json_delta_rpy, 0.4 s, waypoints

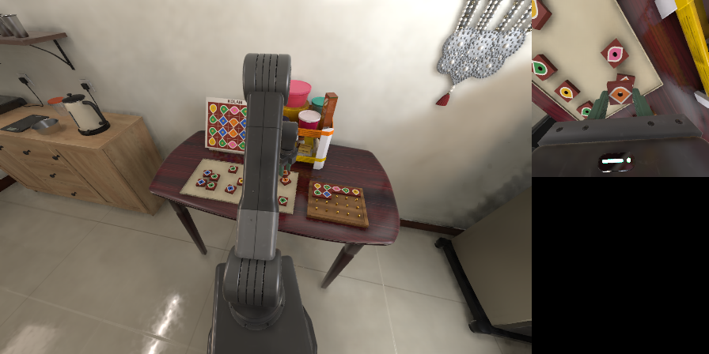R 574 -179 87, 1 1 -100, 65 -76 0, 43. Base. Camera -87 -10 734, 70 -8 -71, -11 -99 0

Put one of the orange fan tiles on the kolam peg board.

{"arm": {"position": {"x": -62.1, "y": -102.1, "z": -1.5}, "rotation": {"roll": -0.1, "pitch": 0.5, "yaw": -26.4}, "grip": 0.32}, "base": {"forward": -0.2, "left": -0.1, "turn_left": 0.0}}
